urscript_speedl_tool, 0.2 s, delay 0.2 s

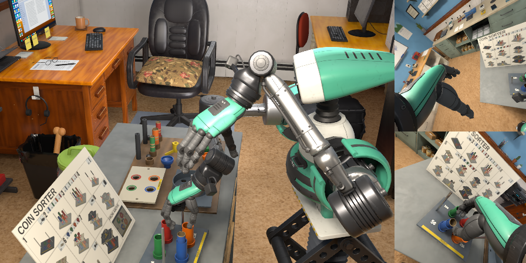R -39 836 1075, 1 100 -4, -100 1 7, 32, tips 15 23 124, 23 71 125, 6 70 125, -10 41 65, -22 40 58. L 27 497 862, 0 100 1, 93 0 37, 96, tips 15 12 123, 21 -106 124, 4 -106 125, -13 -107 122, -28 -104 102. Base. Camera 977, 0 45 89, 100 -1 0

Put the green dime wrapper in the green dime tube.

speedl(in_tool([-0.207, 0.062, -0.098, -0.03, -0.04, 0.03]), a=5) # right
rq_move(168) # right
set_thumb([0.000, 0.000, 0.000]) # right
set_index([0.000, 0.000, 0.000]) # right
set_middle([0.000, 0.000, 0.000]) # right
set_ring([0.000, 0.000, 0.000]) # right
set_little([0.000, 0.000, 0.000]) # right
speedl(in_tool([0.000, 0.000, 0.000, 0.00, 0.00, 0.00]), a=5) # left
rq_move(0) # left
set_thumb([0.000, 0.000, 0.000]) # left
set_index([0.000, 0.000, 0.000]) # left
set_middle([0.000, 0.000, 0.000]) # left
set_ring([0.000, 0.000, 0.000]) # left
set_little([0.000, 0.000, 0.000]) # left
set_base([0.000, 0.000, 0.00])
